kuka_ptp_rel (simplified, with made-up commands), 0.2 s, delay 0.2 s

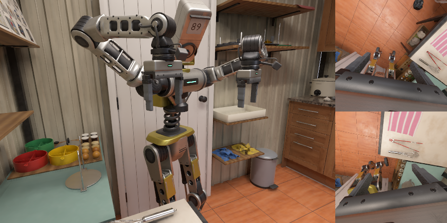R joints 17 132 -4 119 133 -84 19, 289 -365 399, 0 0 -100, 0 -100 0, 110. L joints 110 8 -87 85 -70 97 -101, 402 -32 364, 0 0 -100, 0 -100 0, 110. Torso joints 473. Base. Camera 671 -749 503, -68 70 -23, 72 69 -3

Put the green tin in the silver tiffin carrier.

SET_base({forward 0.0, left 0.0, turn_left -7.42})
